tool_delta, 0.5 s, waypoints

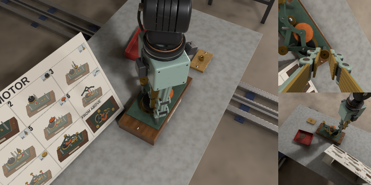R 55 690 445, 0 100 0, 30 0 -95, 24. Camera 834, 0 81 58, 100 0 0

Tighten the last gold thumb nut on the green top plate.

R500500499500500595495
